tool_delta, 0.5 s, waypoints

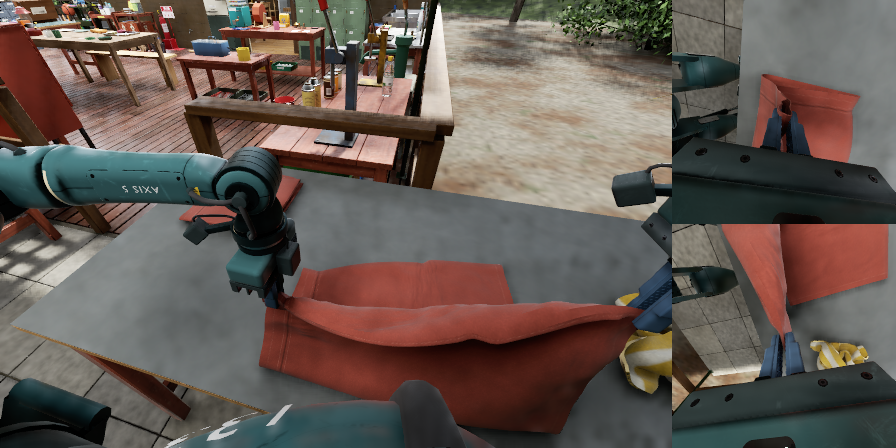R 335 270 155, -1 100 -6, 26 7 96, 7. L -98 378 248, -1 100 -6, 26 6 96, 8. Base. Head 15 42. Camera 1308, 0 67 74, 100 0 0

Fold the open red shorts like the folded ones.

R501565510504500500500 L500532505504500500497 B500500500
